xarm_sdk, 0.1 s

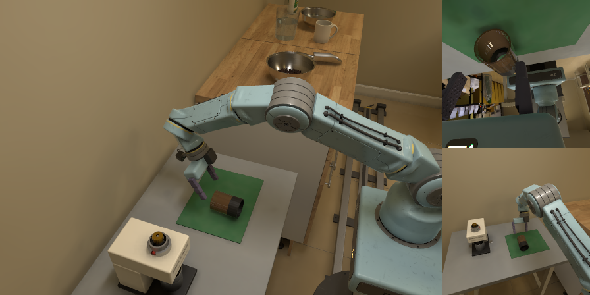R 610 63 89, -49 3 -87, -4 -100 -1, 72. Base. Camera 340 717 813, 27 -71 -65, -94 -35 0
arm.set_servo_cartesian([610.1, 63.4, 88.6, -179.3, 29.6, -1.8])
arm.set_gripper_position(850)
base.move(0.0, 0.0, 0.0)

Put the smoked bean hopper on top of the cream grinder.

arm.set_servo_cartesian([603.5, 64.0, 78.6, -179.6, 30.1, -2.4])
base.move(0.0, -0.1, 0.0)
